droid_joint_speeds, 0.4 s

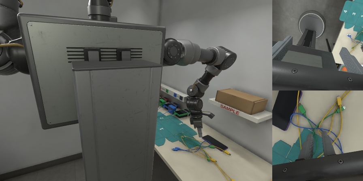R joints -12 90 -56 110 -40 -28 -118, 94 -614 112, -23 -21 -95, -68 73 0, 20. L joints 162 -3 -103 112 -31 57 -130, 258 -58 640, 0 0 -100, 0 -100 0, 110. Torso joints 912. Base. Camera -413 90 653, 86 -40 -32, -42 -91 3

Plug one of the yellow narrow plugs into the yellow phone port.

[0.00, 0.00, 0.00, 0.00, 0.00, 0.00, 0.00, 0.82, 0.00, 0.00, 0.00, 0.00, 0.00, 0.00, 0.00, 0.00, 0.000, -0.171, 0.000, 0.001]
